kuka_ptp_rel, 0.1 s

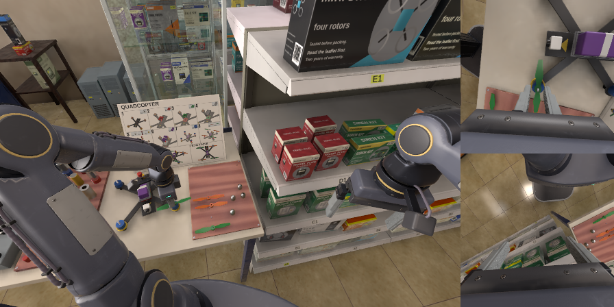R joints -18 -7 3 108 -18 87 23, 307 -205 305, 0 0 -100, 0 100 0, 110. L joints 22 20 10 118 -36 44 -41, 373 312 70, -1 2 -100, 81 59 0, 25. Torso joints 542. Base. Camera 50 19 701, 68 16 -72, 23 -97 0

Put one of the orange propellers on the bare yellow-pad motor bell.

L: PTP_REL {A1 -1.43, A2 0.69, A3 0.97, A4 -0.44, A5 0.38, A6 0.82, A7 0.29}
L: GRIP(27.6)
